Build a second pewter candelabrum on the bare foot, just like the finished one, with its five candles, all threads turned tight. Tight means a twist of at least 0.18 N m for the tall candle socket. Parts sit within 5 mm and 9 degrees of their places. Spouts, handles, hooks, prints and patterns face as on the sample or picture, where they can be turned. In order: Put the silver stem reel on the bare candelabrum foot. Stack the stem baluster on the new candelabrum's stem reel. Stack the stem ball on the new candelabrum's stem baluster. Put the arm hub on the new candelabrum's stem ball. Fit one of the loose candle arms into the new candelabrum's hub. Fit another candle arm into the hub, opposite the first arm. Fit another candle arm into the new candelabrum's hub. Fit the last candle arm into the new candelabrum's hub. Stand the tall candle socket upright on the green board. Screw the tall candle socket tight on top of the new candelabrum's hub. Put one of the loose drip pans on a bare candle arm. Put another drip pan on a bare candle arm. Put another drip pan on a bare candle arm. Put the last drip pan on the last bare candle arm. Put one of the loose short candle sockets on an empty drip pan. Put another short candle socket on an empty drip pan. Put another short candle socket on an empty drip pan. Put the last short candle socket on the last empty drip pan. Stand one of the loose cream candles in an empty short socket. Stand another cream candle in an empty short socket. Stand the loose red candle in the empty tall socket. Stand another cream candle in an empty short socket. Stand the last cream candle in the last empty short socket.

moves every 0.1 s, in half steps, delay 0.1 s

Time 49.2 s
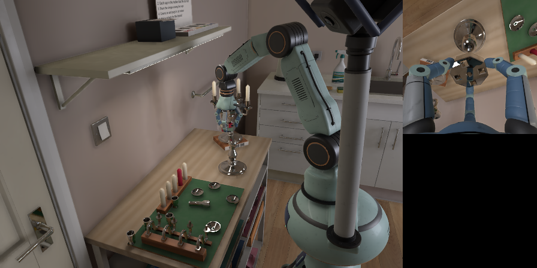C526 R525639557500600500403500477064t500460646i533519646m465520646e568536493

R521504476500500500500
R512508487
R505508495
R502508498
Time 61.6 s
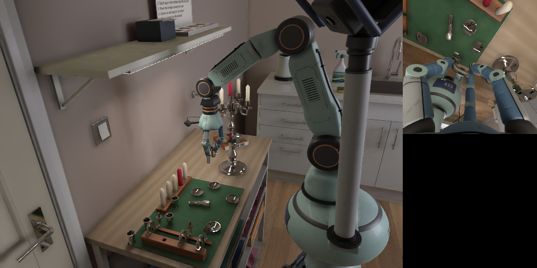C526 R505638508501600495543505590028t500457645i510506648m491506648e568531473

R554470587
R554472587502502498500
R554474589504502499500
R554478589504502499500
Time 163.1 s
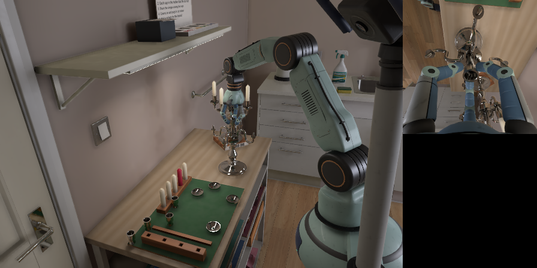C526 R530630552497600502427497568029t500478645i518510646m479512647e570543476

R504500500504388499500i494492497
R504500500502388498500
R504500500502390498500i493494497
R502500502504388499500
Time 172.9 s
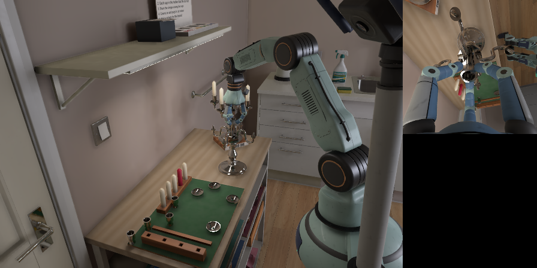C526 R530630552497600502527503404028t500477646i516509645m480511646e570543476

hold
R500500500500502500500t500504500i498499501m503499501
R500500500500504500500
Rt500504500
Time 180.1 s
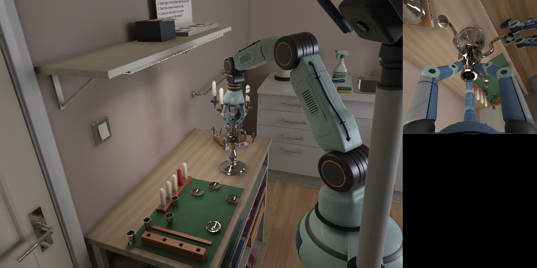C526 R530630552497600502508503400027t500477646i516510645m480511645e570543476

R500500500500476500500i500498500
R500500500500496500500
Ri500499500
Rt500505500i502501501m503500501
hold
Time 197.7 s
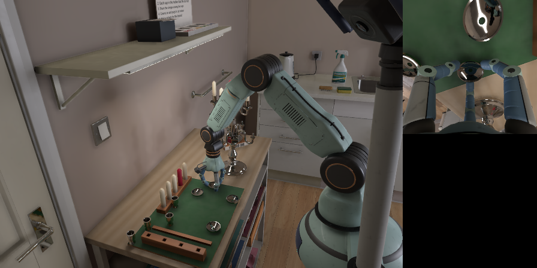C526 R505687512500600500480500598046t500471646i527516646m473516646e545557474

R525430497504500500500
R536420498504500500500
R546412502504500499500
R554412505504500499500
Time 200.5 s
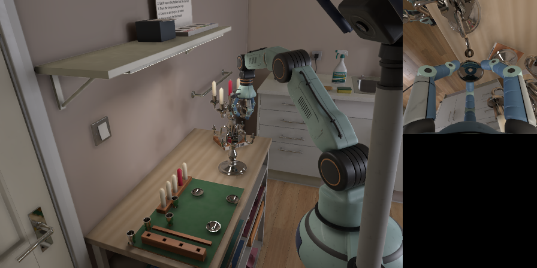C526 R548634577498600497479502598045t500471646i527516646m473516646e574559497

R499500496
R495500493
R493500491
R491500491
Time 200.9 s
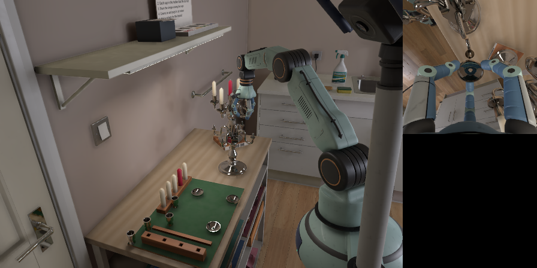C526 R547634577498600497479502598045t500471646i527516646m473516646e574559496

R491500493
R493502493
R493504491
R493504491
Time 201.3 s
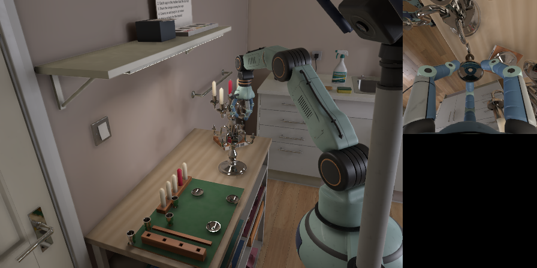C526 R545634575498600498480502598045t500471646i527516646m473516646e573558495

R495504493
R495506493
R497508496
R498508498502500500500
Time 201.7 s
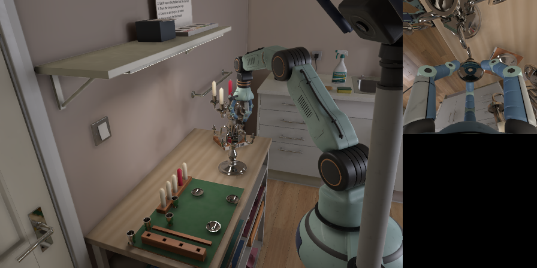C526 R544635573498600497479502598045t500471646i527516646m473516646e572557494

R498510498
R498510498
R500510500i488492495
R500510500
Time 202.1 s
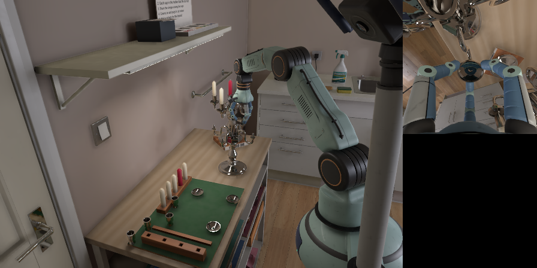C526 R544637573498600498479501598045t500471646i527516646m473516646e572556494

R500510500
R500510500
R500510500
R500512500
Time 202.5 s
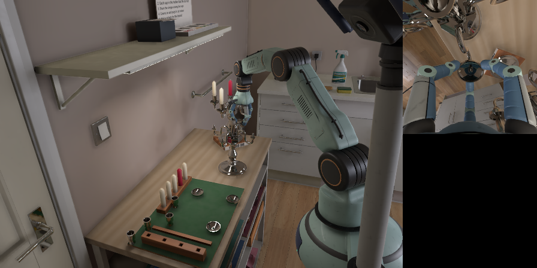C526 R544640573498600498479501598045t500471646i527516646m473516646e572557494

R500512498
R500510498
hold
R500500500
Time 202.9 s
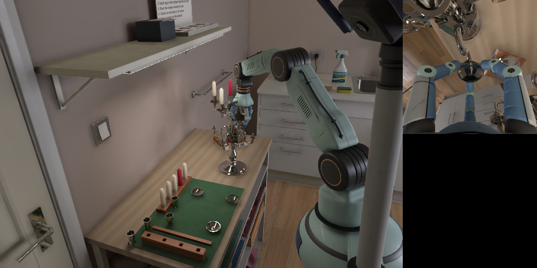C526 R544642573498600498479501598045t500471646i527516646m473516646e572557494

hold
R500500500
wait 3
R500498500t500506499i493496498m508495498
Rt500501500i499500500m501500500
R500498500t500498500i502501500m498501500
Rt500496500i503502500m497502500
Rt500491500i506503500m494503500
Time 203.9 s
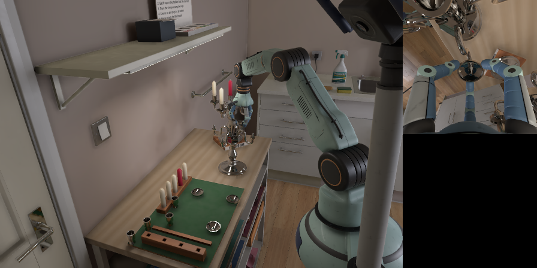C526 R544641573498600498479501598049t500469647i528517646m471517647e572557494

Ri506503500m494503500
Ri504502500m497502500
R500496500t500496499i504502500m496502500
R500482500
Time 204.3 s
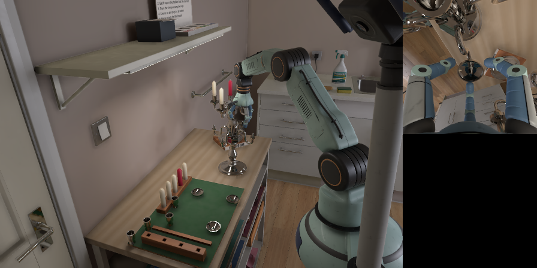C526 R544641573498600498479501598063t500461647i534520646m466520647e572557494

R498462500504500500500t500498500m498501500
R497438494514500502500
R494420483522500505500
R486418464526500505500
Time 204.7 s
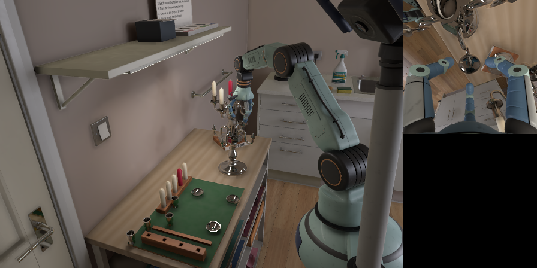C526 R543631572497600505479495598067t500458647i536521646m464521647e573553490

R477426445526498503500
R467446425526498503500
R459470410522498503500
R456496402520498502500
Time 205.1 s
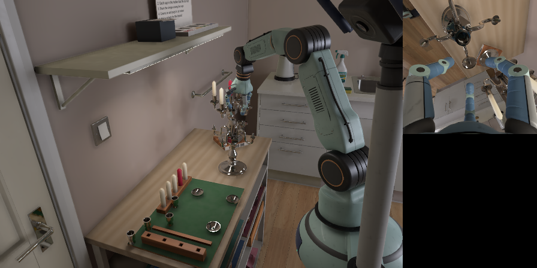C526 R537617559494597524479475595067t500458647i536521646m464521647e576538470

R456518400518498502500
R457534404512500501500
R457544406510498501500
R458554412506498501500
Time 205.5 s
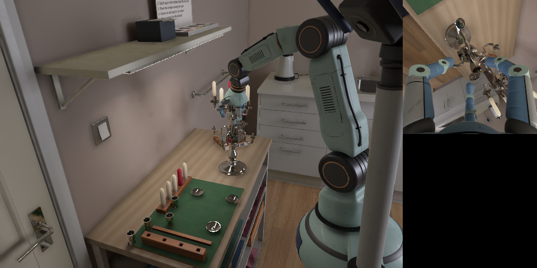C526 R528622539492593536479463591067t500458647i536521646m464521647e579530452

R460562414504498500500
R463568421500498498500
R465572427
R462580433494498499500
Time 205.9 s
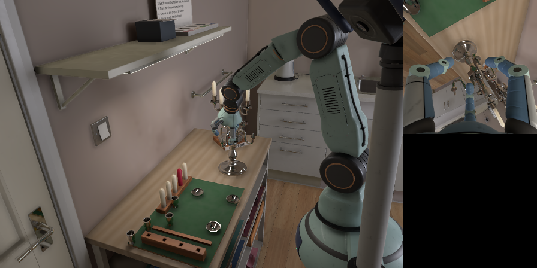C526 R520636521492592539477461589067t500458647i536521646m464521647e577529447

R461584439490498499500
R460586447486498496500
R457590452484498496500
R452592462482498496500
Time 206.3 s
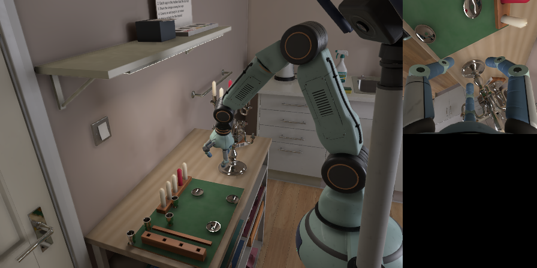C526 R511654508494595532475468591067t500458647i536521646m464521647e567533450

R445590473480498498500
R440586483476498497500
R435578490474496495500
R436564496474496495500
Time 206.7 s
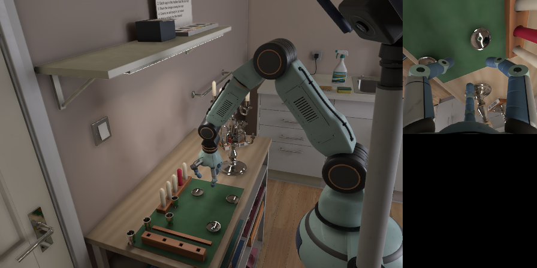C526 R499673502497599517473483595067t500458647i536521646m464521647e550544459

R441550501478498497500
R457532503484500500500
R469520502488500501500
R484510500
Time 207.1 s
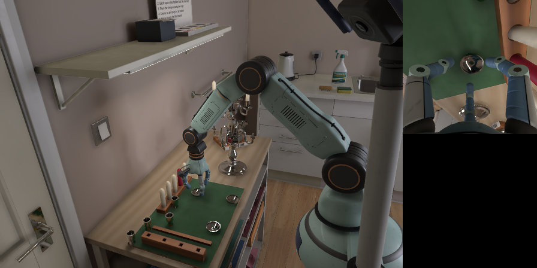C526 R488683501500600502472498596067t500458647i536521646m464521647e539558466

hold
hold
hold
R501508504t500505500i496498500m504497500
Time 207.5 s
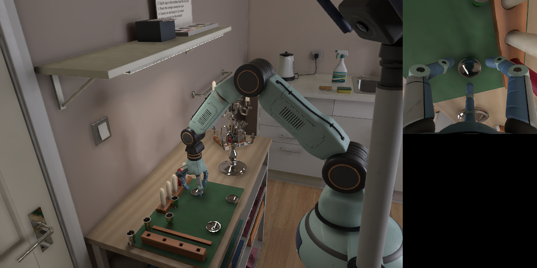C526 R486684501500600500471500596067t500458647i536521646m464521647e538560467

R503518506
R503522504t500505500m504497500
R502518500t500506500i496498500m504498500
R500512500t500506500i496498500m505498500
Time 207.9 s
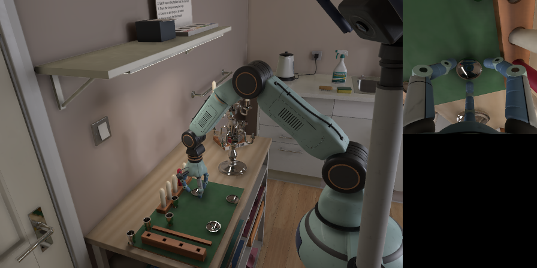C526 R487687502500600500471500596059t500463647i533519646m468518647e537561468

Rt500506500i496498500m505498500
Rt500506500i496498500m504498500
Rt500503500i496498500m501499500
Rt500502499i498499500m502498499
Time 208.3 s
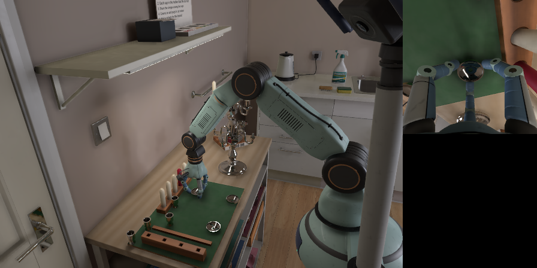C526 R487689502500600500471500596049t500469647i529517646m472517647e536562468

Rt500506498i493495498m508495497
Rt500511496i489492496m514492495
Rt500512496i487491495m515491495
Ri487492495m514492495
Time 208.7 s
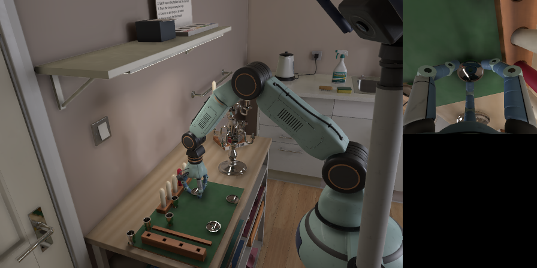C526 R487689502500600500471500596047t500470647i528516646m473516646e536562468

hold
hold
Ri487493495
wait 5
R500486500
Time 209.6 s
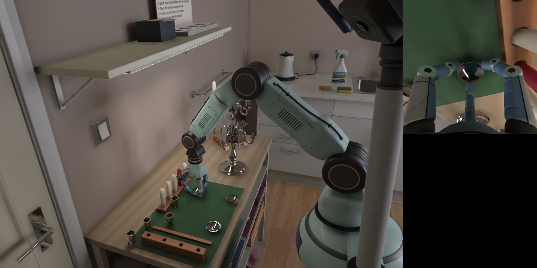C526 R487689502500600500471500596046t500470647i528516646m473516646e536562468

R502470500
R507456507504500499500
R514448514508500499500
R521434525510500499500
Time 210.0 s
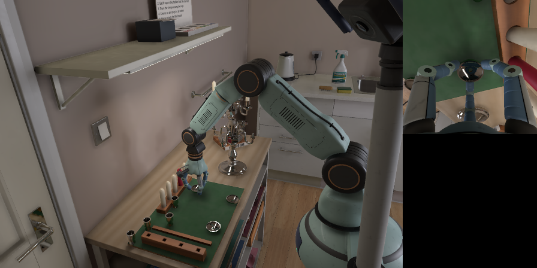C526 R487683502500600502471499596046t500470647i528516646m473516646e538559467

R526422535510500499500
R529416546510500497500
R530418554510500497500
R531418562508500499500
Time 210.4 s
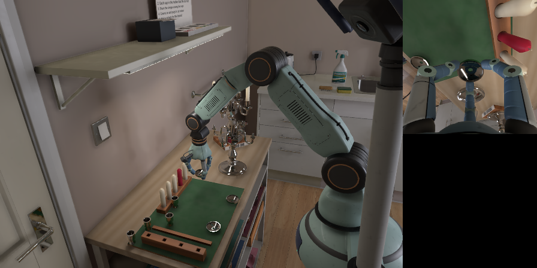C526 R493667510500600509471491595046t500470647i528516646m473516646e547550464

R528422564506500499500
R530426570
R527430574
R526436580498500498500
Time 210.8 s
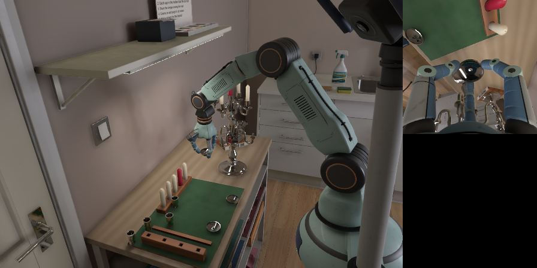C526 R499650524501599514471487595046t500470647i527516646m473516646e555545465

R526440582496500498500
R527446588494500499500
R527452592494500499500
R527464594492500499500
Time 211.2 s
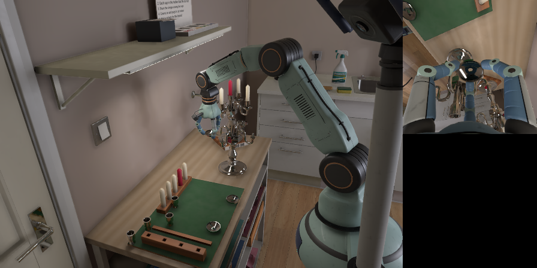C526 R505636542502599511471490595046t500470647i527516646m473516646e558547472

R525474594490500499500
R524490586488500499500
R519506573490500499500
R514516550492500499500
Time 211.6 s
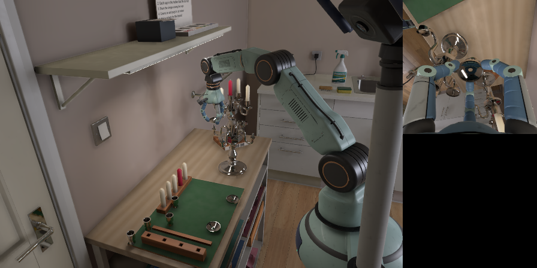C526 R511630561503600503471498596046t500470647i527516646m473516646e557559487

R510518531494500499500
R506512515
hold
hold
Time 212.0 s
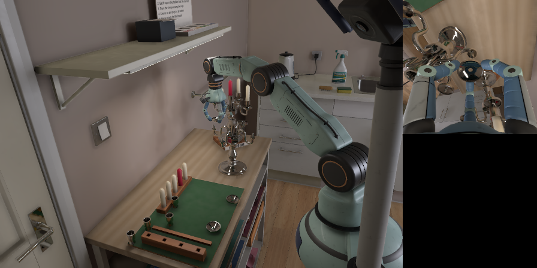C526 R513634569503600498471503596046t500470647i527516646m473516646e556570496

R498500500
hold
hold
R496500498
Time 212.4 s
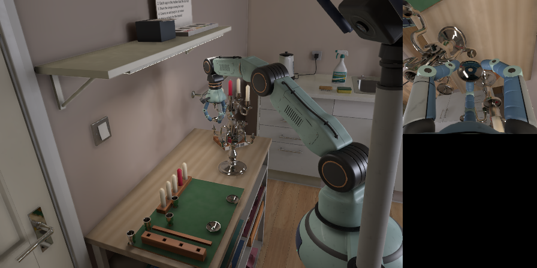C526 R513634569503600498471503596046t500470647i527516646m473516646e556570496

R493500495
R491500493
R493500493
R493502493500500502500
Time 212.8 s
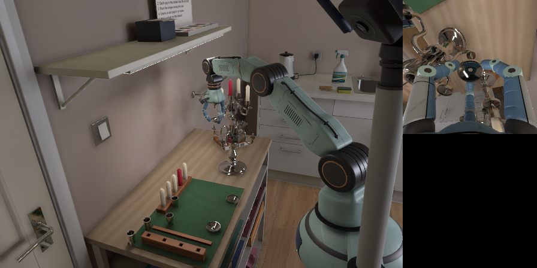C526 R512634568503600498471503596046t500470647i527516646m473516646e555570495

R493502493
R491502493
R491504495
R493506495
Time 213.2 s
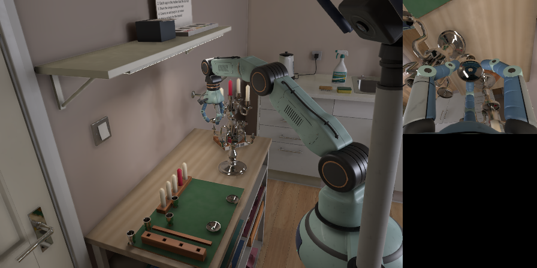C526 R510634567502600498471502596046t500470647i527516646m473516646e555569494

R495506495
R497506496
R498508498
R500510500
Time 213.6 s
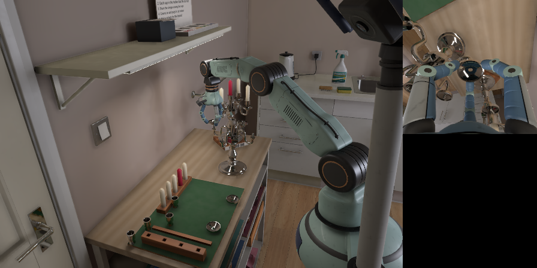C526 R509636566502600498471502596046t500470647i527516646m473516646e554569494

R500512500
R500510500
R500510500
R500510500
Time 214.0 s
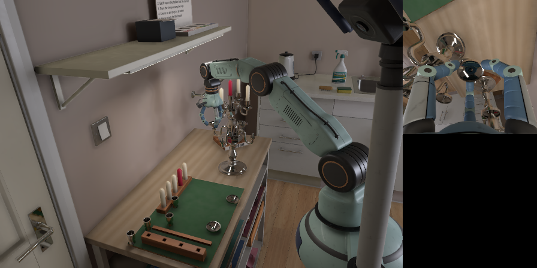C526 R509638566502600498471502596046t500470647i527516646m473516646e554569494

R500512500
R500512500i488492495m513493496
R500510500
R500510500
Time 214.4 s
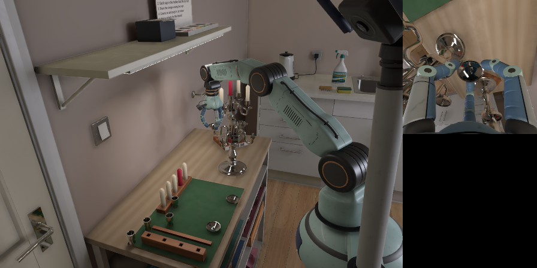C526 R509641566502600498471503596046t500470647i527516646m473516646e554569494

R500496500
hold
hold
hold
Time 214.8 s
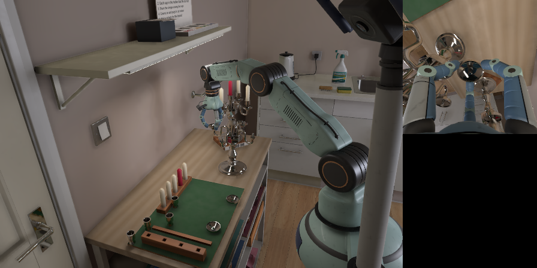C526 R509641566502600498471502596046t500470647i527516646m473516646e554569494

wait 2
R500502500
R500504500
R500508500
R500508500
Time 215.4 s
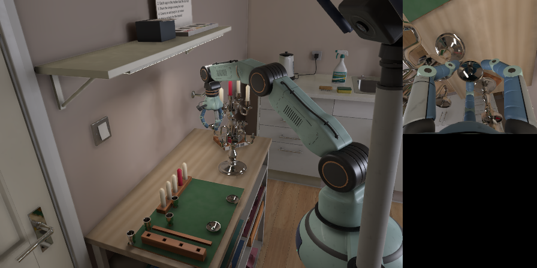C526 R509641566502600498471502596046t500470647i527516646m473516646e554569494

R500506500
R500500500
hold
hold
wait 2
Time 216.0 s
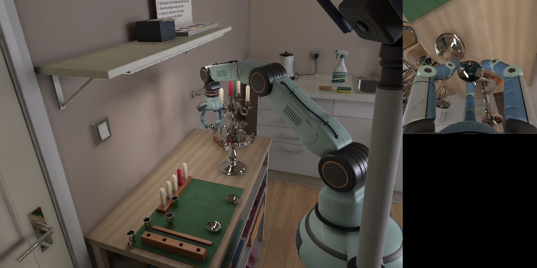C526 R509642566502600498471502596046t500470646i527516646m473516646e554569494

hold
R500500500t500508497i491494497m510495497
R500498500t500502499i497498499m503498499
Rt500499500i501501500m499501500
Rt500497500i503502500m497502500
Rt500494500i504503500m496503500
Rt500491500i507504500m494503500
Rt500494500i503502500m496502500
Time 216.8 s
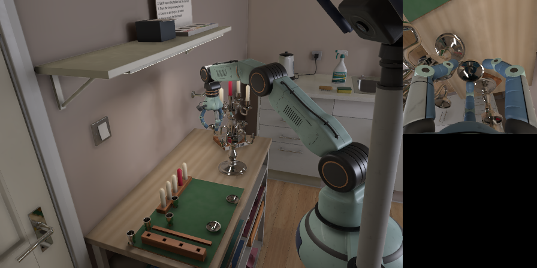C526 R509641566502600498471502596055t500465647i531518646m469518647e554569494

hold
R500496500t500497500i502501501m497502500
R500482500
R498466498
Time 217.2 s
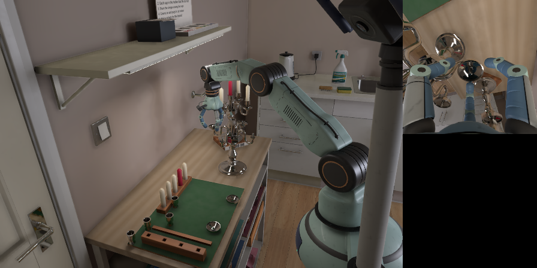C526 R509641565502600498471502596065t500460647i535520646m465520647e554569494

R496460487502498502500
R494462469501496504500i501500500
R487472442503496504500
R481486421503494504500
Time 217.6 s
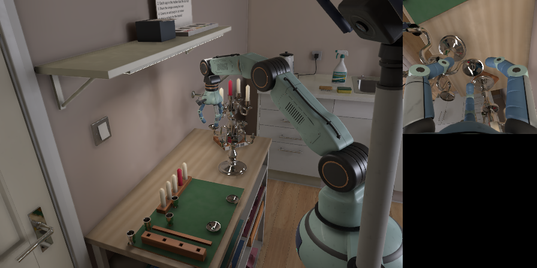C526 R508633561500600499469501595067t500458647i536521647m464521647e555564491

R480500403503494506500
R482512397503494506500
R483520395501492506500
R484526397501492504500
